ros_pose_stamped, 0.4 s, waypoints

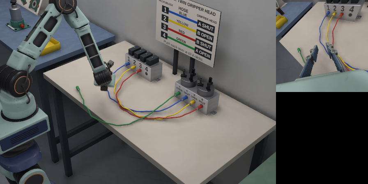R 527 79 93, 50 58 -64, 72 -69 -7, 36. Base. Camera -407 -1231 1156, 54 62 -57, 75 -66 0
pose: {position: {x: 0.5271, y: 0.0786, z: 0.0930}, orientation: {x: -0.839, y: -0.344, z: -0.375, w: 0.194}}
gripper: {position: 0.0357}
base: {forward: 0.0000, left: 0.0000, turn_left: 0.000}

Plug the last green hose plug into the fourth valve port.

pose: {position: {x: 0.4405, y: 0.1885, z: 0.0735}, orientation: {x: -0.750, y: -0.528, z: -0.325, w: 0.230}}
base: {forward: 0.0002, left: 0.0000, turn_left: 0.000}
